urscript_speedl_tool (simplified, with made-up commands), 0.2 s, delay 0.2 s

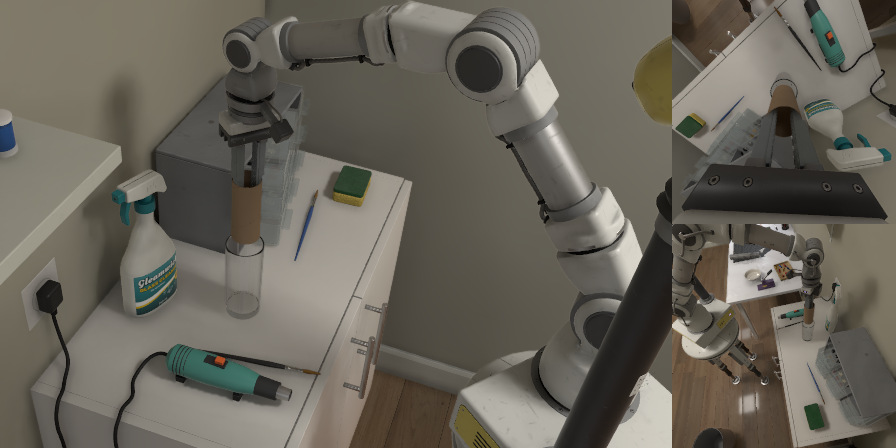R -64 738 974, 0 100 0, -85 0 -52, 19. Camera 1002, 6 63 77, 99 -10 0

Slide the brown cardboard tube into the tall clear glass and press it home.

speedl(in_tool([0.000, 0.000, 0.062, 0.00, 0.00, 0.00]), a=5)
rq_move(182)
